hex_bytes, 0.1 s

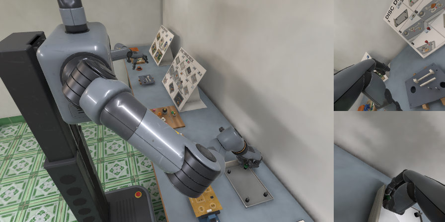R 349 683 530, 6 100 1, 99 -6 10, 15, tips 17 31 124, 25 62 124, 6 62 124, -13 41 66. L -204 581 1384, 5 92 39, -81 27 -52, 96, tips 17 13 122, 29 -106 123, 6 -107 125, -18 -107 121. Base. Camera 714, 0 60 80, 100 0 0

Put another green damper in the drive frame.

8008037CD800800800D81800800800800800800800800800800800800800800800800800800000800800800800800800800800800800800800800800800
